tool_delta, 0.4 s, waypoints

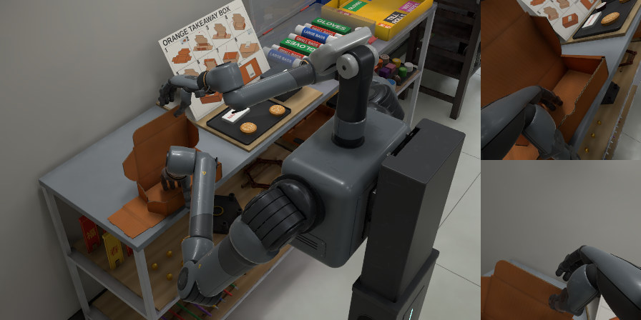R -221 955 1374, -45 89 0, -69 -35 63, 35, tips 17 20 123, 26 71 125, 6 73 124, -15 72 121. L -198 1178 1242, 5 100 -8, 41 -9 -91, 91, tips 17 7 123, 28 -100 125, 6 -101 125, -17 -100 121. Base. Camera 2002, -1 65 76, 100 2 0

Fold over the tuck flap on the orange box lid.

R492494523499500500486t500506500i499490500m500492500r500492500 L500502513494501500499t500500500i500500500m500503501r500501501 B500500500
